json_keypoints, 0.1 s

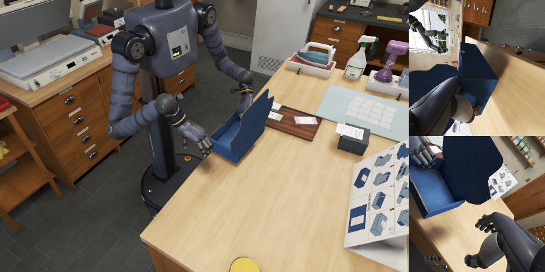R 434 -265 1053, 4 -8 -100, 90 43 0, 67, tips 15 6 125, 21 88 125, 4 89 125, -12 89 122, -28 91 109. L 470 97 963, 67 0 -75, 0 100 0, 3, tips 9 -39 123, 22 -56 124, 4 -58 125, -13 -59 122, -27 -62 109. Base. Camera 931 -814 1799, -47 57 -68, 78 63 -1
{"right": {"points": [429.6, -255.9, 1173.1, 394.6, -283.7, 1053.4, 473.6, -246.3, 1053.6], "thumb": [15.1, 5.8, 124.5], "index": [21.0, 88.0, 125.2], "middle": [4.0, 88.5, 125.3], "ring": [-12.1, 89.1, 121.8], "little": [-27.5, 90.7, 108.7]}, "left": {"points": [390.4, 97.3, 1052.9, 470.4, 108.4, 963.4, 470.3, 85.1, 963.5], "thumb": [9.5, -38.9, 122.5], "index": [21.8, -56.5, 124.2], "middle": [4.4, -57.8, 124.8], "ring": [-13.3, -59.1, 121.5], "little": [-27.4, -61.8, 108.5]}, "base": [0.0, 0.0, 0.000]}

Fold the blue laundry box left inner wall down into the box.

{"right": {"points": [429.2, -256.2, 1173.1, 394.2, -283.9, 1053.4, 473.2, -246.5, 1053.6], "thumb": [15.0, 5.9, 124.5], "index": [21.1, 87.6, 125.2], "middle": [4.0, 88.0, 125.3], "ring": [-12.2, 89.5, 121.8], "little": [-27.4, 90.1, 109.3]}, "left": {"points": [404.4, 88.6, 1027.6, 484.5, 97.9, 938.2, 484.5, 77.4, 938.4], "thumb": [16.1, -68.7, 107.8], "index": [20.1, -40.5, 116.9], "middle": [4.8, -45.9, 118.8], "ring": [-12.6, -53.1, 119.4], "little": [-27.5, -61.5, 108.4]}, "base": [0.1, 0.0, 0.000]}
